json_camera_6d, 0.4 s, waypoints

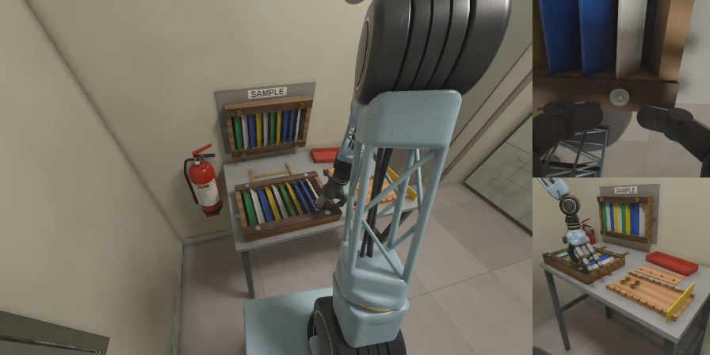R 281 137 867, 0 71 70, 97 -17 18, 30, tips 0 -29 158, 30 125 157, 0 25 160, -30 125 157. Base. Camera 796, 0 -71 -70
{"arm": {"position": [0.281, 0.137, 0.867], "rotation": [-0.247, -0.680, 0.690, 0.969, -0.171, 0.178], "gripper": 0.030, "thumb": [0.000, -0.029, 0.158], "index": [0.030, 0.125, 0.157], "middle": [0.000, 0.025, 0.160], "ring": [-0.030, 0.125, 0.157]}, "base": [0.000, 0.000, 0.000]}

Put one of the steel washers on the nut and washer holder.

{"arm": {"position": [0.281, 0.141, 0.871], "rotation": [-0.247, -0.680, 0.690, 0.969, -0.171, 0.178], "gripper": 0.029, "thumb": [0.000, -0.028, 0.157], "index": [0.030, 0.126, 0.157], "middle": [0.000, 0.025, 0.160], "ring": [-0.030, 0.124, 0.157]}, "base": [0.000, 0.000, 0.000]}
